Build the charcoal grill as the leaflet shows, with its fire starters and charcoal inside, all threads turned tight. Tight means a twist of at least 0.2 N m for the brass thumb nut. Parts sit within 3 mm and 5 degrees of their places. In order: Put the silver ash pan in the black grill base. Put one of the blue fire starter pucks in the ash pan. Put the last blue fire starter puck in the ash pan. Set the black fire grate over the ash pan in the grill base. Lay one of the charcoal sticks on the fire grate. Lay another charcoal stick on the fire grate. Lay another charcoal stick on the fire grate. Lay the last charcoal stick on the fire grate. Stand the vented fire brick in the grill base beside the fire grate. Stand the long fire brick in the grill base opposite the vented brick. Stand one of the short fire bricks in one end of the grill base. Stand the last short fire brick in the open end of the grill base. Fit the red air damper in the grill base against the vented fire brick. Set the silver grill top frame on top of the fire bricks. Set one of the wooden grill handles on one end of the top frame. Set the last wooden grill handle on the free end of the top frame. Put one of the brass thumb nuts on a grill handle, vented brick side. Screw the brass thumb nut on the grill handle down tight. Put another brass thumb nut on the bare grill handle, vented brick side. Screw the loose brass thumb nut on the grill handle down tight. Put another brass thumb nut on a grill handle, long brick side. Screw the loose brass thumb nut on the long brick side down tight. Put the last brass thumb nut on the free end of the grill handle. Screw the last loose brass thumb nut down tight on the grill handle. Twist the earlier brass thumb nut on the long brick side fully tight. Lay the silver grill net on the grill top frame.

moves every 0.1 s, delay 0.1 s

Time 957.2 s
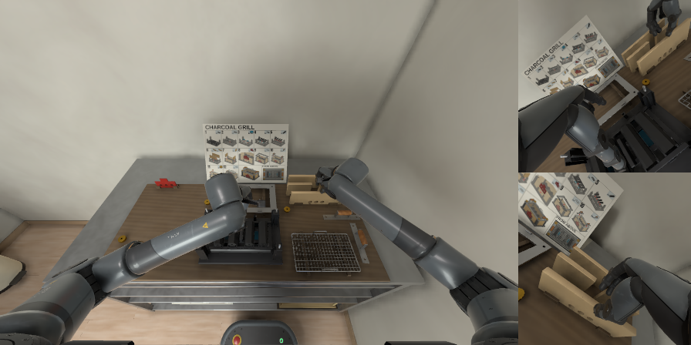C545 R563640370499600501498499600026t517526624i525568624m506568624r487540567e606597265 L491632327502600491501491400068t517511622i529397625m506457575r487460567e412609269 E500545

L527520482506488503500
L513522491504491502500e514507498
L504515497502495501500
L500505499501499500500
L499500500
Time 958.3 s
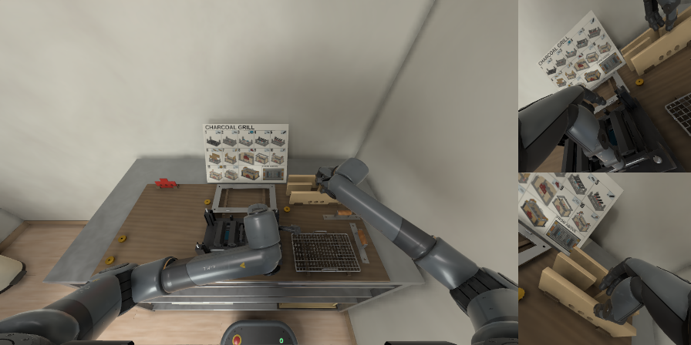C545 R563640370499600501498499600026t517526624i525568624m506568624r487540567e606597265 L499640322499600498514498401068t517511622i529397625m506457575r487460567e420613269 E500545

L500517500501499501500
L500521500
L500520500
L500515500
L500509500
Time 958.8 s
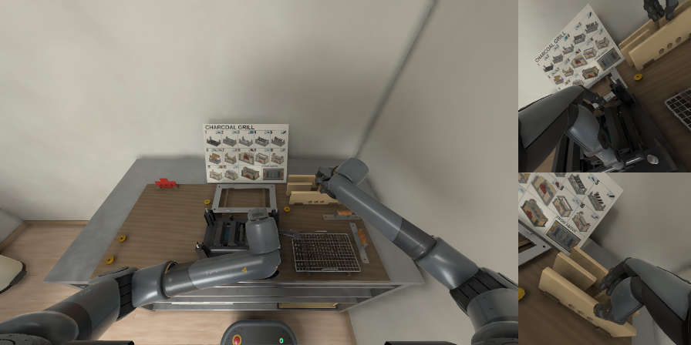C545 R563640370499600501498499600026t517526624i525568624m506568624r487540567e606597265 L499649322498600499515499401068t517511622i529397625m506457575r487460567e420614267 E500545

L500504500
hold
hold
Lt500493501i500502500
Lt500491501i500504500
Lt500492501i500504500
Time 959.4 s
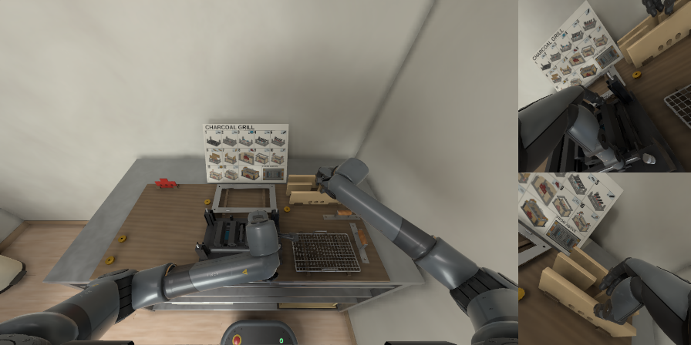C545 R563640370499600501498499600026t517526624i525568624m506568624r487540567e606597265 L499651322499600499515499401063t517507623i528400625m506457575r487460567e420614266 E500545

Lt500499501i500499500
Lt500494501i500501500m500500499r500500499
Lt501488502i500506501m500500497r500500497
Lt500486502i499509502
Lm500500497r500500497
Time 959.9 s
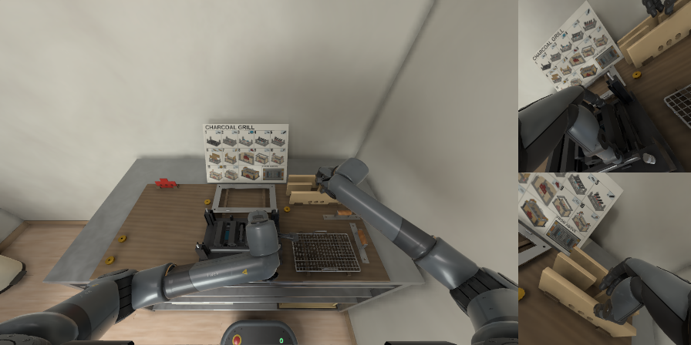C545 R563640370499600501498499600026t517526624i525568624m506568624r487540567e606597265 L499650323499600499515500401057t517504624i528404626m506456573r487460565e420614266 E500545

Lm500500497r500500497
Lt502488501m500500497r500500497
Lm500500497r500500497
hold
Lm500500497r500499497
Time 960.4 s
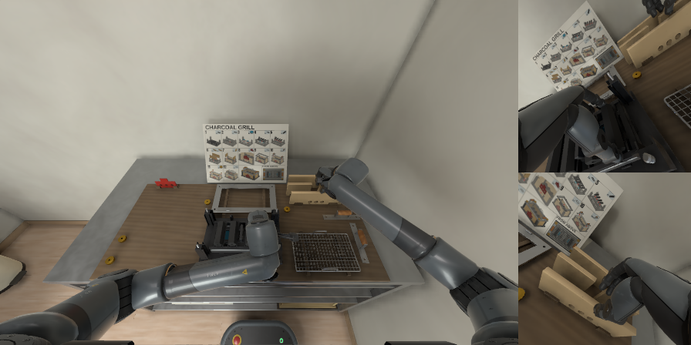C545 R563640370499600501498499600026t517526624i525568624m506568624r487540567e606597265 L499650322499600499515499401056t516502624i528404626m506456568r487460560e420614266 E500545

hold
L500501500t501490502m500500497r500499498
hold
Lt502489502m500499498r500499499
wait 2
L499497500
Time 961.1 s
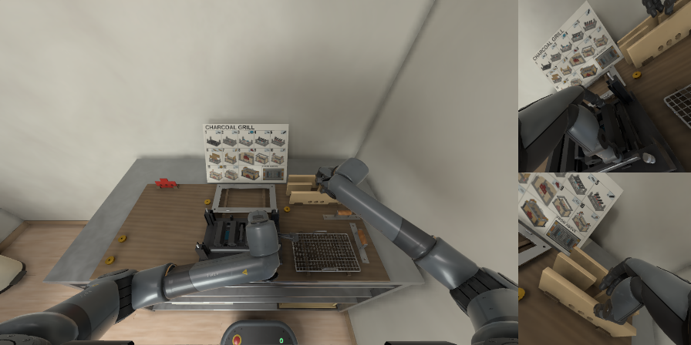C545 R563640370499600501498499600026t517526624i525568624m506568624r487540567e606597265 L499651323499600499515500401057t517503624i528404627m506455564r487458557e420614266 E500545

L499493500
L499491500500501499500
L499493499
L499496499
L500498499
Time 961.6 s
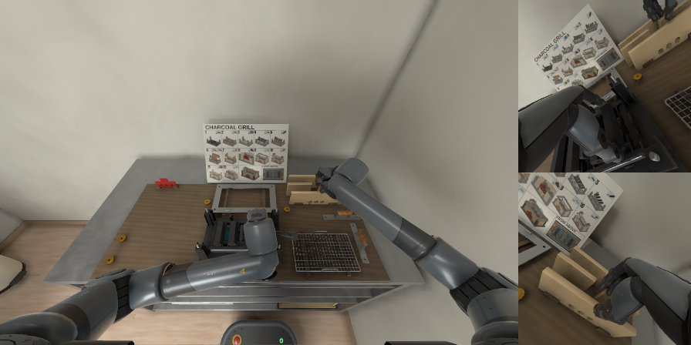C545 R563640370499600501498499600026t517526624i525568624m506568624r487540567e606597265 L498647322499600499514499401057t517503624i528404626m506455564r487458557e419614266 E500545

hold
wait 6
L500501500
L501502499501501501500
L501503499e499498503
L500504499
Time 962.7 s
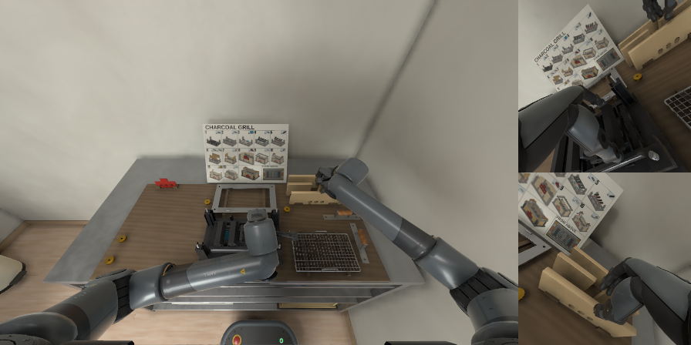C545 R563640370499600501498499600026t517526624i525568624m506568624r487540567e606597265 L499648322499600500513500401057t517503624i528404626m506455564r487458557e419613267 E500545

L500504500
L500504500
L500504500
L500505500
hold
